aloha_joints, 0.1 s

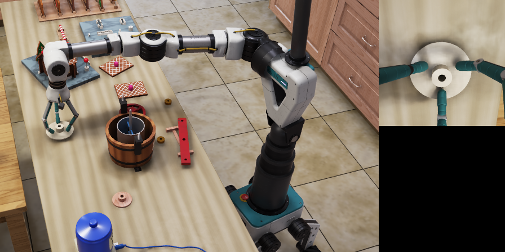R joints 101 26 -98 17 -83 87 -148, 801 -373 27, 7 -1 -100, 75 -66 6, 50, tips 0 -31 200, 27 16 200, -27 16 200. Torso joints 245. Base. Camera 1202 1118 1435, -41 -61 -68, -86 50 6
[1.771, 0.450, -1.712, 0.290, -1.453, 1.522, -2.582, 0.28, 0.000, -0.031, 0.200, 0.027, 0.016, 0.200, -0.027, 0.016, 0.200, 0.245, 0.000, 0.000, 0.000]

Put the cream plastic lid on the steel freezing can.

[1.771, 0.449, -1.712, 0.286, -1.452, 1.522, -2.583, 0.26, 0.000, -0.027, 0.200, 0.024, 0.014, 0.200, -0.025, 0.014, 0.200, 0.245, 0.000, 0.000, 0.000]
